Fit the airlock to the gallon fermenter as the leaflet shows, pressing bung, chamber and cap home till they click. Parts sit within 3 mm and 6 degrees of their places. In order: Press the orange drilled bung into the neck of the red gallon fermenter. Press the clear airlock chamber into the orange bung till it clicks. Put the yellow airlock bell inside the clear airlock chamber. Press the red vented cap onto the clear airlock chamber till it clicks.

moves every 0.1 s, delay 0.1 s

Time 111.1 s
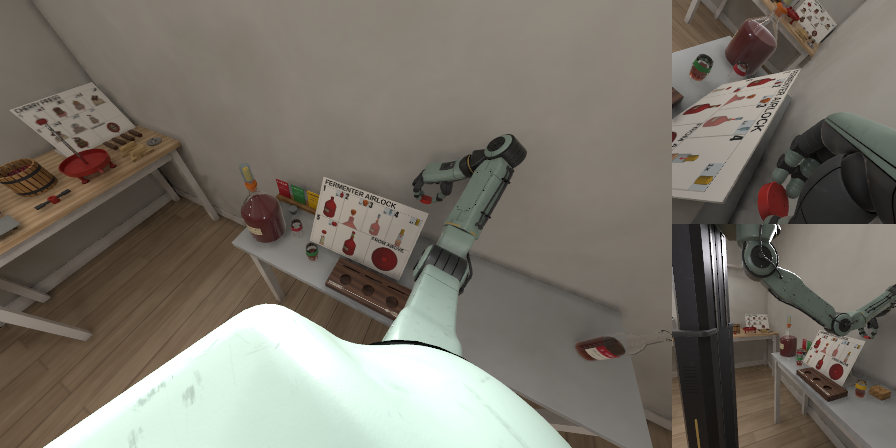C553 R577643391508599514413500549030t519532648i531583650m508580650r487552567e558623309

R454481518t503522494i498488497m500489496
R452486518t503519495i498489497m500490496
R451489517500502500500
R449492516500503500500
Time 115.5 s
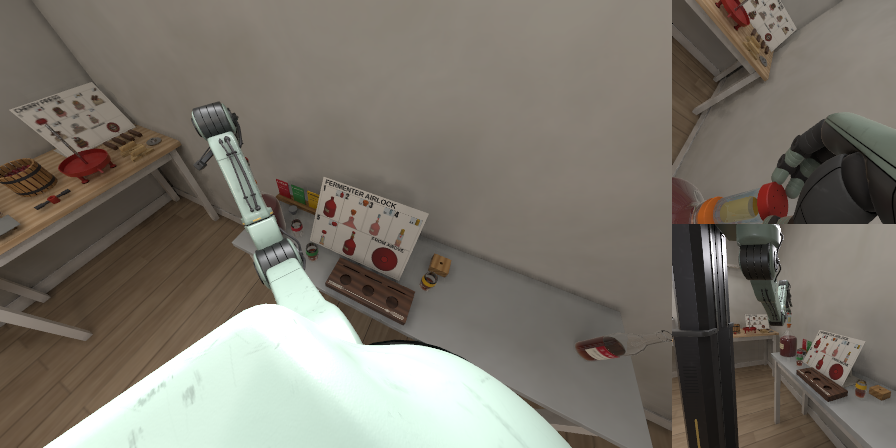C553 R419618406521592534430490570031t519532648i531584650m508580650r487552567e465623312

R500509500
R500512500
R500512500
R501512499
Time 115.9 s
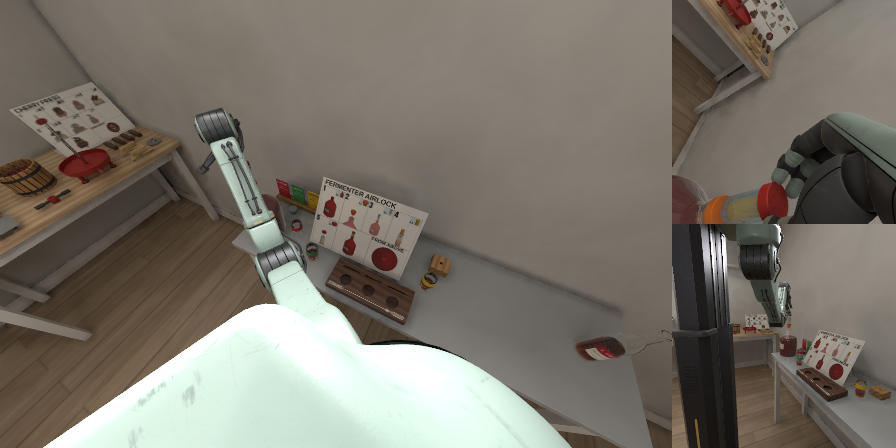C553 R419622406521592534430490570031t519532648i531584650m508580650r487552567e466625311

R501511499
R500511500500500499500t504522494i498487497m500489496
R500510500t505525493i498485496m500487495
Rt505528491i497483495m500485494
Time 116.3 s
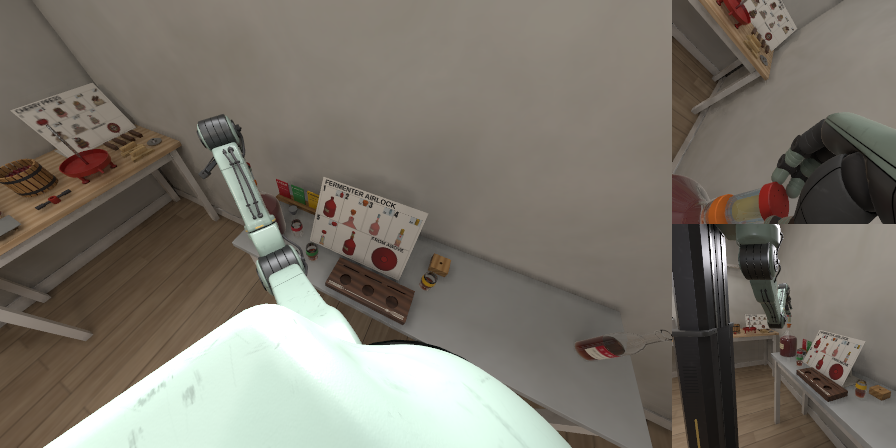C552 R419623406521591536430488570031t518532648i531584650m508581650r487552567e466627311

hold
Rt506528491
R501506500i498484496
R501503501
R501500501
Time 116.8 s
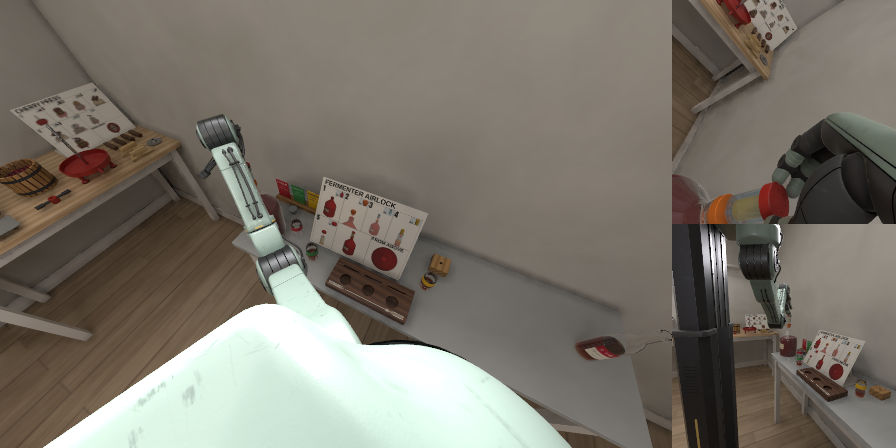C553 R419623406521591536430489570030t519533648i531584650m508581650r487552567e466627310

R501497500
hold
Rt504525492i498485496m500487494
Rt505528491i497483496m499486494
hold
Rt503521494i498487497m500489496
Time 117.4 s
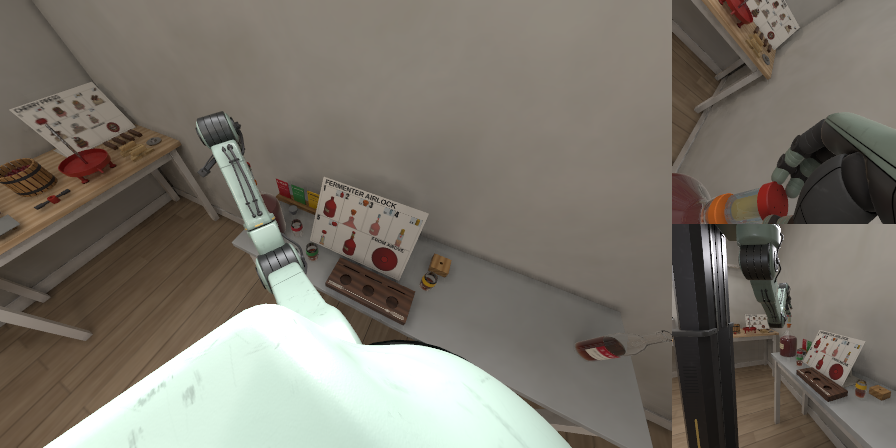C553 R420623406521592534429490570030t519532648i531584650m508580650r487552567e466626311

Rt501507499i500496499m501496499
Rt500499500i501500500m501501500
Ri500501500m500501500
Rm500502500
Rt500499500i499501500
Rt500497500i500502500m500504500
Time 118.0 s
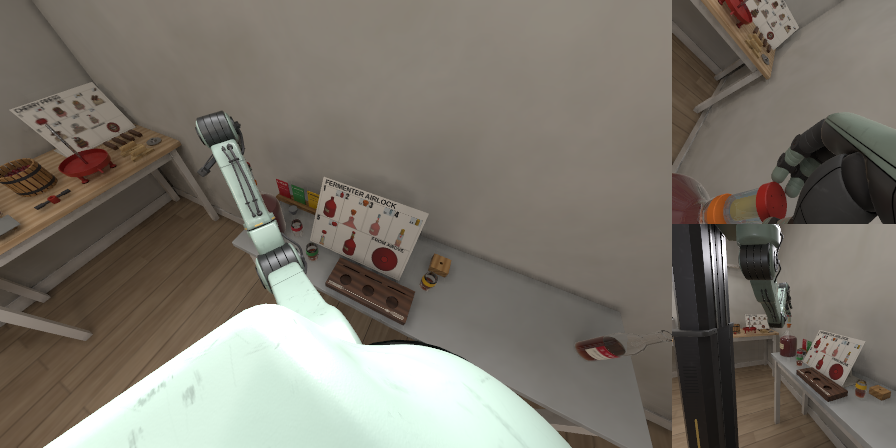C553 R420622406521591535429490570034t519530648i531586650m508582650r487552567e466626311

Rt500492500i500506500m500507500r500499503
Rt500494500r500499506
Ri499503500r500499506
R500498499i499499500r500499507
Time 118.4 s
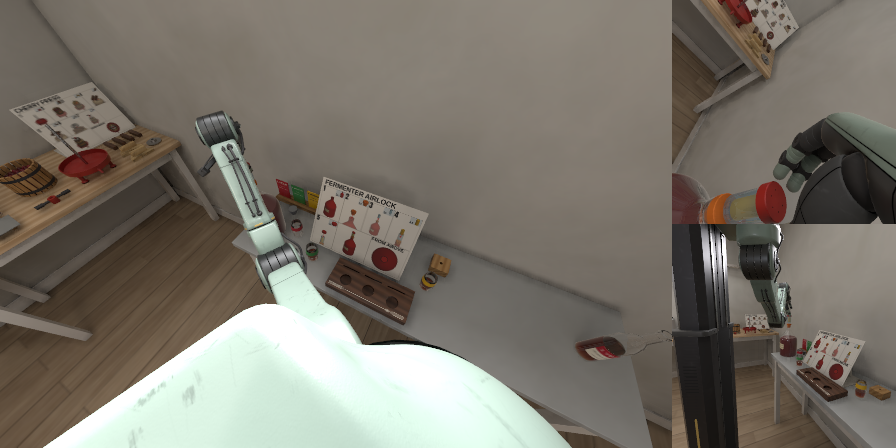C553 R420622406521591534429490570047t519524648i531592650m509589650r487550572e466626311

R500491499t500496501i500502500m500504500r500499506
R500483499t500498501i500501500m500502500r500499505
R503479493501500501500t500496500i500504500m500504500
R506477486502500501500t500499500i500501500m500501500r500499501
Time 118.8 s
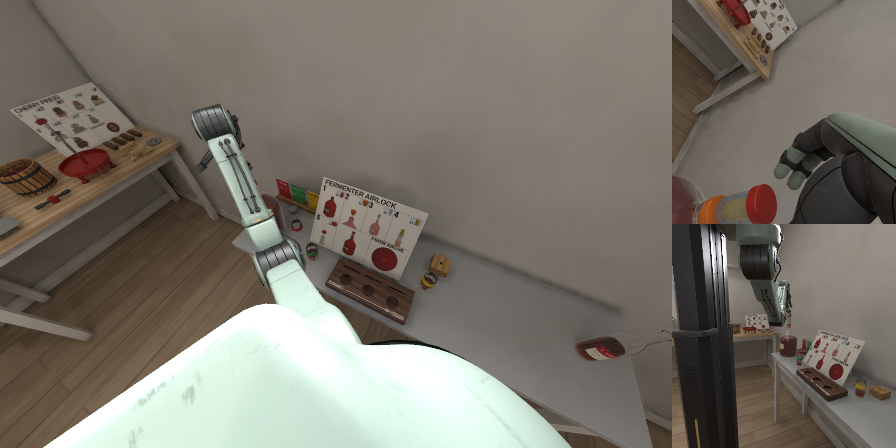C553 R420617405521591535430490570052t519521649i531593650m509592650r487549579e465624312

R511481474503500501500t500496500i500504500m500504500
R515484464505501502500t500499500i500501500m500501500
R517486458505501502500t500496500i500504500m500504500
R517486457505500502500t500499500i500501500m500501500
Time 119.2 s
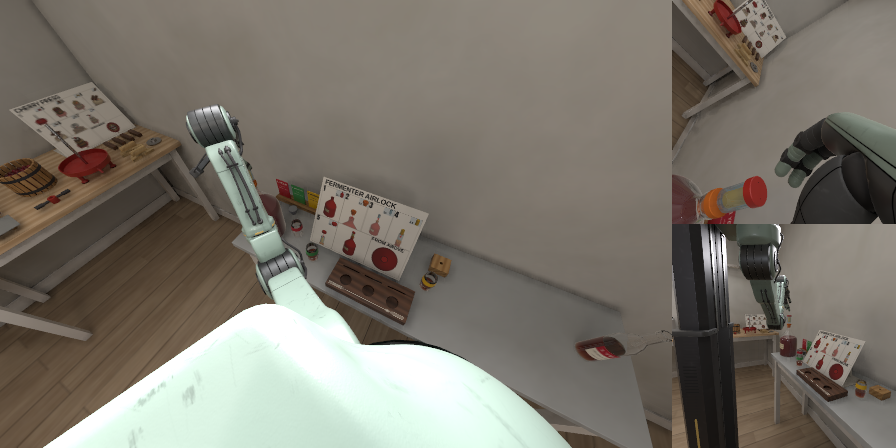C553 R425609393518589541430482570058t519518649i531596650m509595650r487548580e466628308

R516488460505500501500t501496500i500504500m500504500
R515489464504500501500t501499500i500501500m500501500
R511491472502500501500t500495500i500504500m500504500
R507494481501501500500t500494500i500505500m500505500
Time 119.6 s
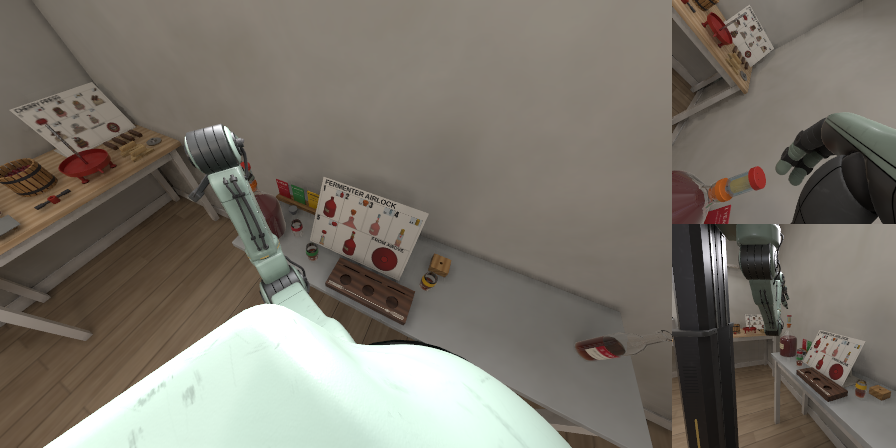C553 R432603377515586548431474567064t520515649i531599650m509598650r487548580e467637301

R503498491i500504500
hold
hold
R500500500500500500500
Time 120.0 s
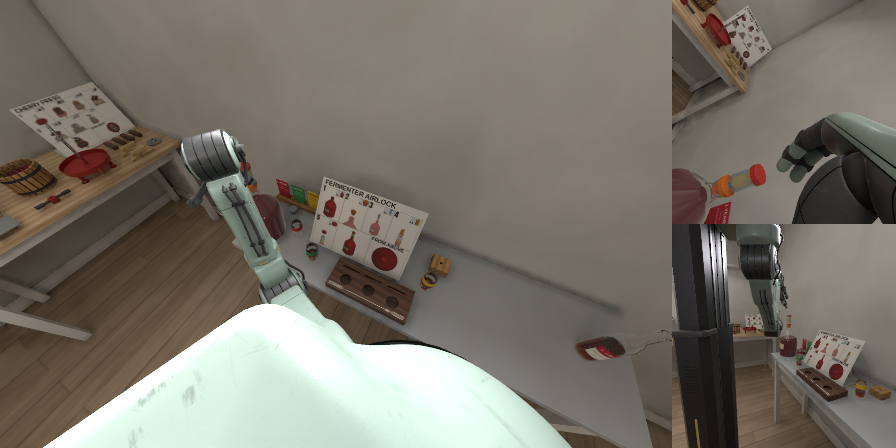C553 R433603373516586549431474568074t519510649i531603650m509603650r487548580e467638300

hold
hold
hold
hold
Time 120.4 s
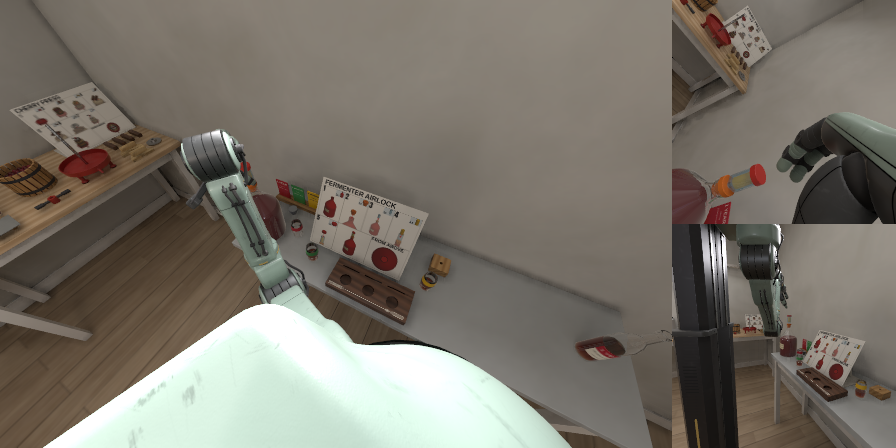C553 R433602373516586549431474568074t519509649i531603650m509603650r487548580e467638300

hold
hold
hold
hold
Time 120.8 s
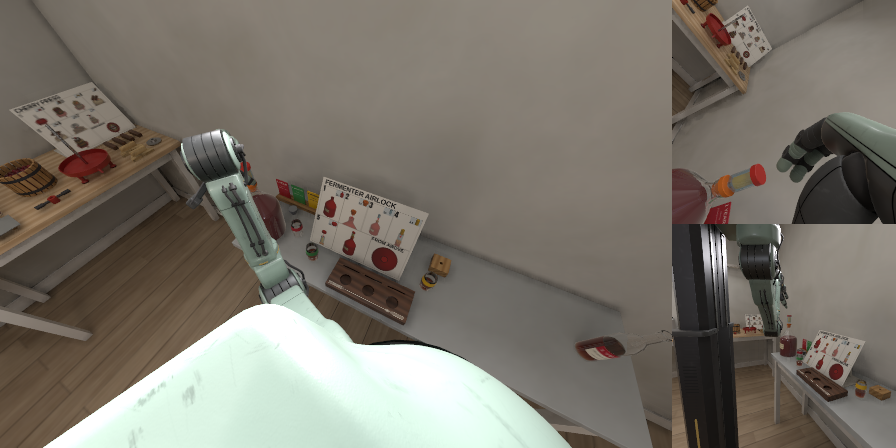C553 R433603373516586549431474568074t519509649i531603650m509603650r487548580e467638300

hold
hold
hold
hold
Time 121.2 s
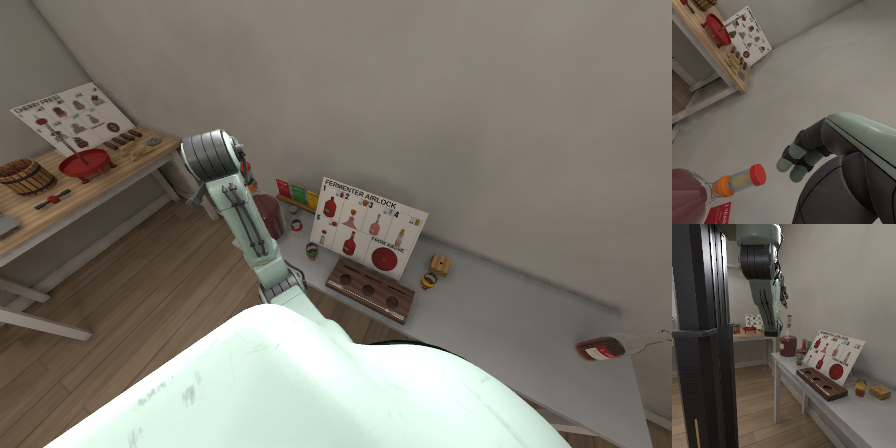C553 R433603373516586549431474568074t519509649i531603650m509603650r487548580e467638300

done
